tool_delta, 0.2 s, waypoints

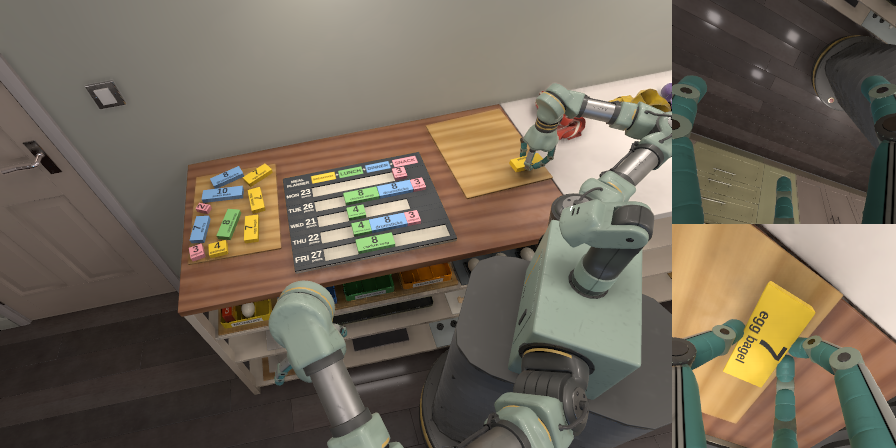R 521 982 950, 0 100 0, 27 0 -96, 31, tips 0 -48 147, 10 7 146, -9 7 146. L -97 752 245, 0 100 0, 40 0 92, 142, tips 0 82 147, 71 -41 147, -71 -41 147. Base. Camera 1041, -8 79 61, 99 10 0

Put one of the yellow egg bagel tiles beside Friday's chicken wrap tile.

R454505489499500476485t500514498i495491496m505494497 L500500500500500500500 B500500500
